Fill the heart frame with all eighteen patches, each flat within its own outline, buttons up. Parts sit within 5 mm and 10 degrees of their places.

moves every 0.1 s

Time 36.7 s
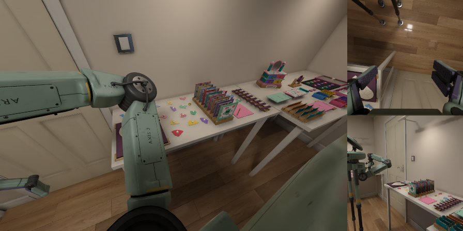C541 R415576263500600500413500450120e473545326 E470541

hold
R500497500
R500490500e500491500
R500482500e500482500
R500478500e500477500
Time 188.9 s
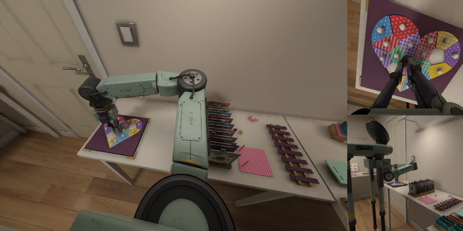C548 R423625340497600499599503514009e515559336 E510548

R500498500
hold
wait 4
R500501500
R500502500
R500502500
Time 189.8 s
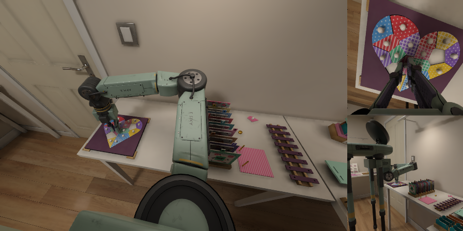C548 R423625340497600499599503515009e515559336 E510548

hold
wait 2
R500501500
R500502500
R500502500
R500503500
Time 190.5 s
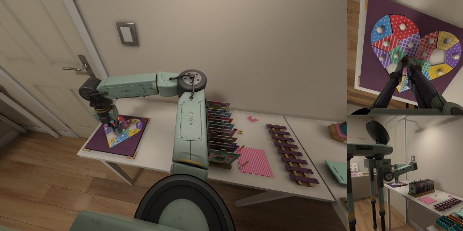C548 R423626340497600499599503515009e515559336 E510548

R500504500
hold
hold
R500500501
R500497500
R500495500
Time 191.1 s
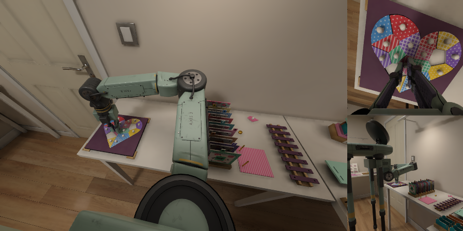C548 R423626340497600499599503515009e515559336 E510548

R500496500
R500498500
hold
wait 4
R500501500
R500502500
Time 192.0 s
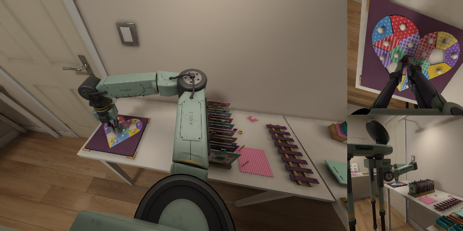C548 R423625340497600499599503515009e515559336 E510548

R500502500
hold
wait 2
R500501500
R500502500
R500502500
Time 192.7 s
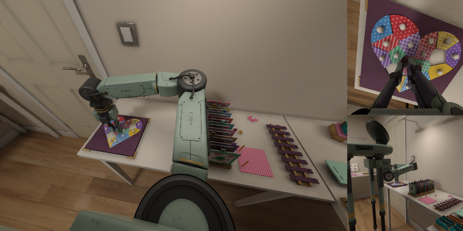C548 R423626340497600499599503515009e515559336 E510548

R499503500
R499504500
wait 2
R500499500
R500496500
R500495500
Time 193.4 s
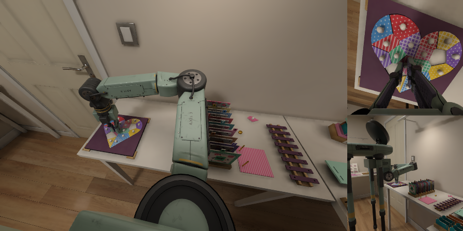C548 R423626340497600499599503515009e515559336 E510548

hold
R500499500
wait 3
R501500500
R501501500
R500502500
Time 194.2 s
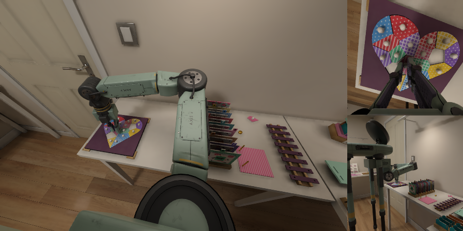C548 R424625340497600499599503515009e516559336 E510548

hold
hold
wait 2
R500501500
R500502500
R500502500
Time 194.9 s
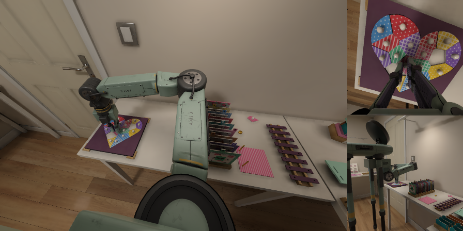C548 R423626340497600499599503515009e515559336 E510548

R500503500
R500504501
hold
hold
R500499501
R500497500
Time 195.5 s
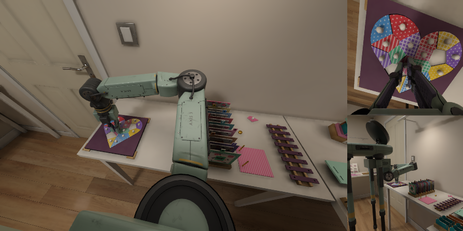C548 R423626341497600499599503515009e515559336 E510548

R500495500
R500496500
R500498500
hold
hold
R500502500500501500500
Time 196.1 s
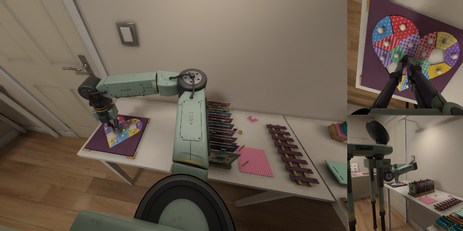C548 R423625341497600499599503515009e515558336 E510548

R500503500
R500503500
R500503500
hold
R500502500
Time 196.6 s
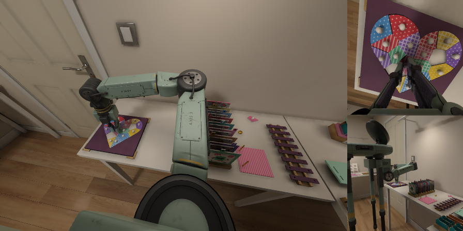C548 R423627341497600499599503514009e515559336 E510548

hold
hold
R500501500500500500512
hold
hold
hold
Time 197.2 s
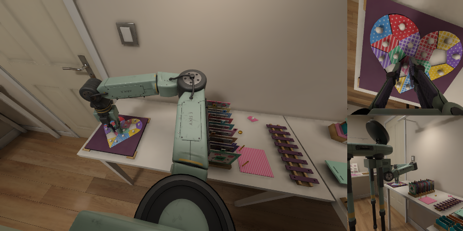C548 R423627340497600499599503514021e515559336 E510548

R500498500
R500493500
R501486500
R505479500500498500500
R514477499500495499500
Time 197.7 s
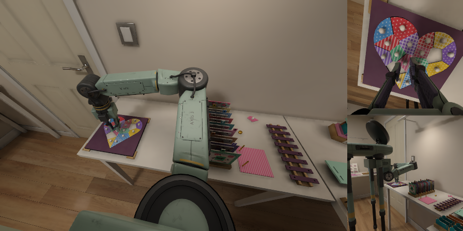C548 R424621340497600499599503515021e516557335 E510548

R532484499500490499500e531498494
R550495499500484500500
R561500499499480500500
R566500499499478500500
R566500498500478499500
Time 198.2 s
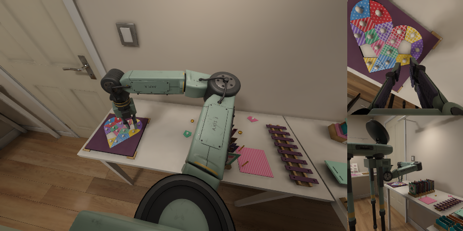C548 R450618340497600499590503544021e542558328 E510548

R567501498500478499500
R568501499500478498500
R568500499500478498500e552514459
R567500498500478499500e548516455
R566501498500478499500e544517452
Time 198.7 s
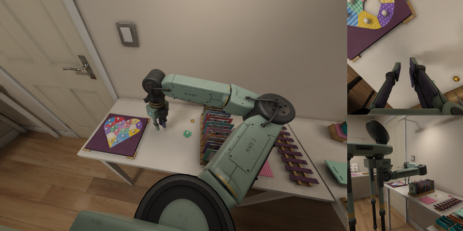C548 R483617339498600499568502573021e571565307 E510548

R568500499501478498500
R564500499501479498500
R553501499500483499500e523505457
R540503499500487499500e515493465
R522509500500493499500e507493481
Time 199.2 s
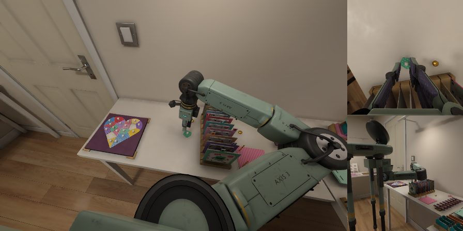C548 R517618338499600500536500593021e587569282 E510548

R509515500500497499500e503499492
R501516501e501504499
R500511500e500506501
Re500504501
R500501500
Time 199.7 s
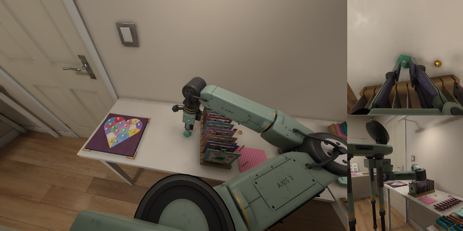C548 R519624338500600500533500594021e588570280 E510548

hold
hold
R500505499
R500509498
R500511498
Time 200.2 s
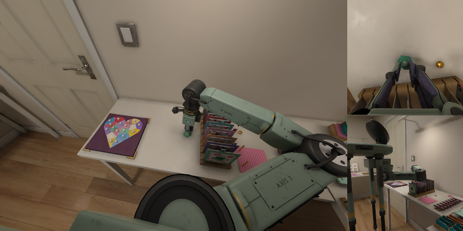C548 R519627338500600500533500594021e588571280 E510548

R500510499
R500508500
R500505500
R500502500
hold
hold
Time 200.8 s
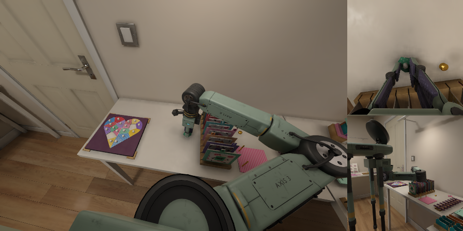C548 R519630338500600500533500594021e588573280 E510548

R500500500500500500486
hold
hold
hold
hold
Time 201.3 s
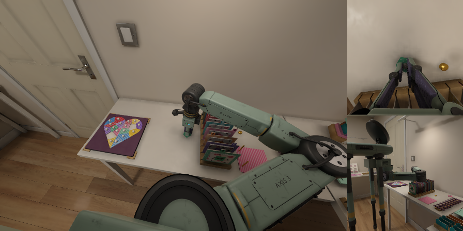C548 R519630338500600500533500594010e588573280 E510548

hold
R498497500500502500500
R495491501500505500500
R485482503500512500500
R472472504500524500500
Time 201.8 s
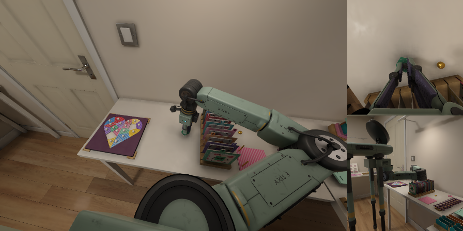C548 R514624338500600500546500589010e587571282 E510548

R461471505500533500500
R455481506500538500500
R453492507500541501500
R452498507500541501500
R451500507500542500500
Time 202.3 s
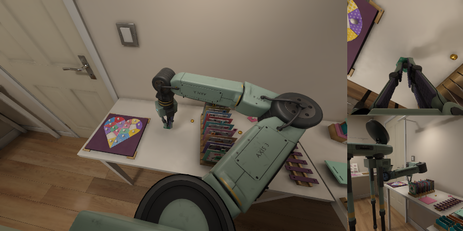C548 R492617341500600500590500543010e573557302 E510548

R452500507500541500500
R452500507500542501500
R453500506501542501500
R452499507501542501500e460491527
R451499507501542501500e460505529
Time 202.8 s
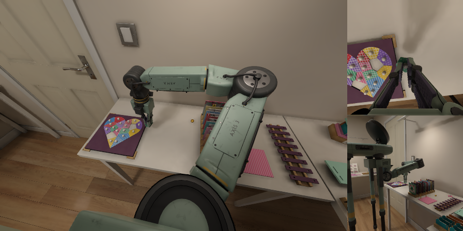C548 R467617345500600500595500469010e553549318 E510548

R452500507500541500500e459503526
R454501506500540500500e458494520
R459501505501536501500e461493515
R470502504501526501500
R482508503500516501500
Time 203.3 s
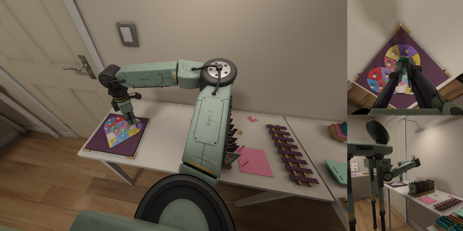C548 R443618348500600500554500416010e532548328 E510548

R493516501500507500500
R499517501
R500513500
R500507500
hold
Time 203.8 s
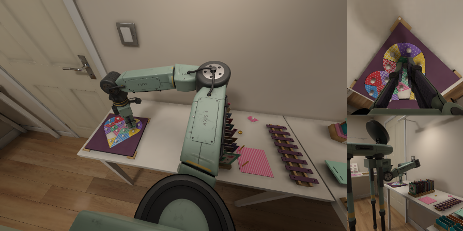C548 R442624348500600500551500414010e530550330 E510548

hold
hold
R500502500500501500500
R500504499500502500500
R500505499
R500504500
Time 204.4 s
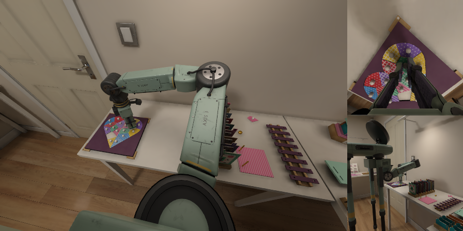C548 R442625348500600500549500413010e530551330 E510548

hold
hold
hold
R499500500
R499501500
R499502500
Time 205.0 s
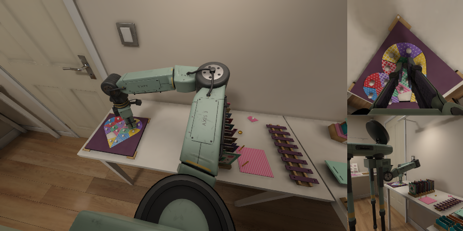C548 R442626348500600500549500413010e529551331 E510548

R500502500
R500502500
R500502500
R499502500
R500502500
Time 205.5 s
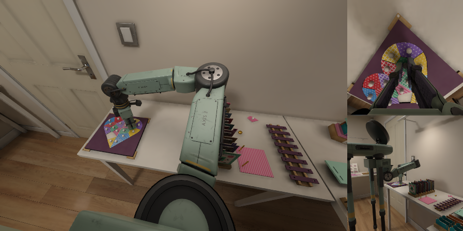C548 R442627348500600500549500413010e529551331 E510548

hold
hold
hold
R500500500500500500512
hold
hold
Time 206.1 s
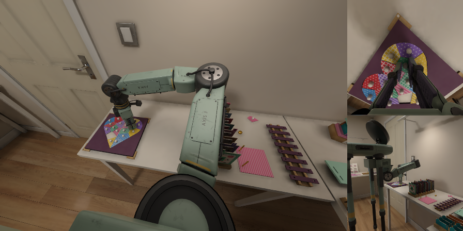C548 R442628348500600500549500413015e529552331 E510548

hold
hold
hold
R500497500
R500492500
R503480500500499500500
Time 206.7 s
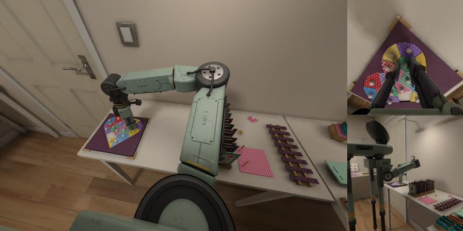C548 R442625348500600500549500413022e529551330 E510548

R508463500500497500500e510487492
R520452502500493500500e521496491
R535451503500488500500e532500487
R548452505500484500500
R552454504499482500500
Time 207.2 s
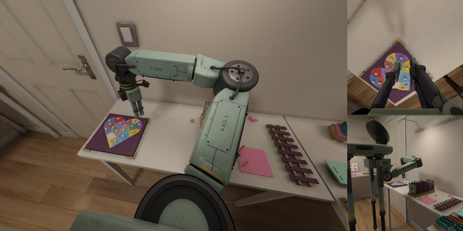C548 R459600350499600501565501424022e543547324 E510548

R555457504499480499500
R559463506500479499500
R562474506500478499500e538501470
R566486506499476499500
R567495506499476499500e537513469
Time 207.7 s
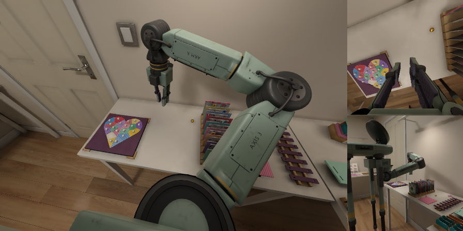C548 R491586353500600500590500456022e563547308 E510548

R567500506500476500500e534506463
R566501506500476499500e530500461
R566500505500477499500e524499463
R568500506500476499500e521499464
R566501506500476499500e517499467
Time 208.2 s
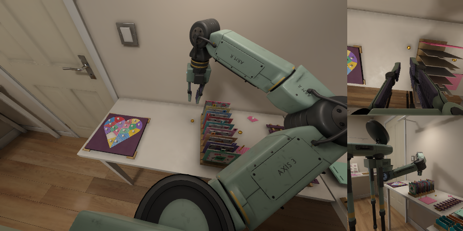C548 R527586356500600500600500499022e579549288 E510548

R565500506500477499500e513498471
R565500506500477499500e511502476
R566500506500476500500e508498478
R566500506500476500500e506500483
R566500506500476499500e505505489
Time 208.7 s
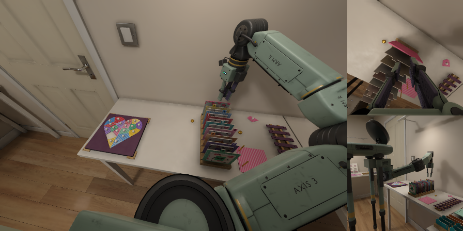C548 R562586359499600500591501541022e585549276 E510548

R565501506500476499500e503503494
R565503506500476499500e500497496
R566505506501476499500e500501501
R564513507501477499500
R563524507500477499500
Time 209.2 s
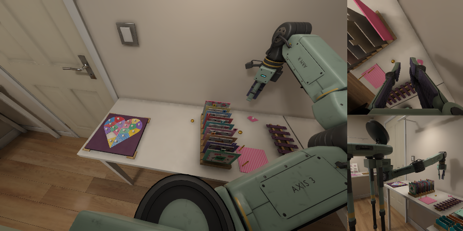C548 R597589362499600500566501575022e585551275 E510548

R559535506500478499500
R553544506501480499500
R542550505501484499500
R527553504501490499500
R512548503500495499500
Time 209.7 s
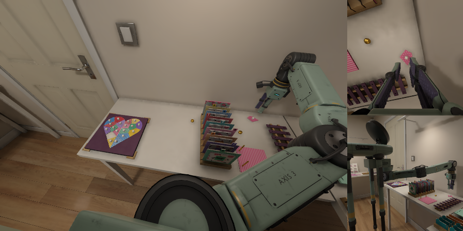C548 R619613364499600500543501590022e587564281 E510548

R504540502500498499500
R500527502
R499515501
R499506501
hold
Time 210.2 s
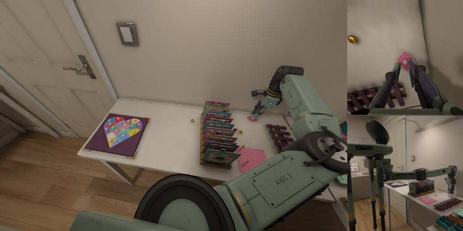C548 R620624364500600500542500591022e588570280 E510548

hold
hold
R499504500
R499509500
R499512500
R500511501
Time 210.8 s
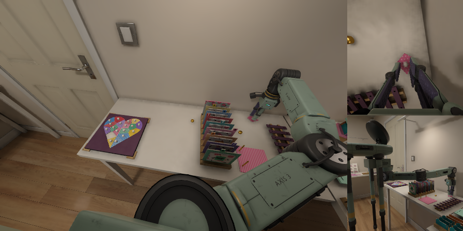C548 R619627364500600500542500591022e588572280 E510548

R500508501
R500505500
hold
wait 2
R500500500500500500485
hold
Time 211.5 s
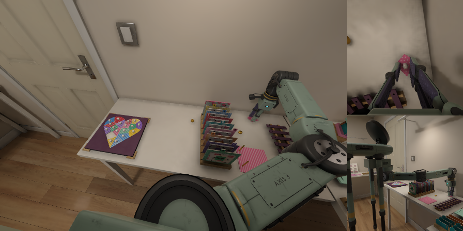C548 R619629364500600500542500591022e588573280 E510548

hold
hold
hold
hold
R500497500
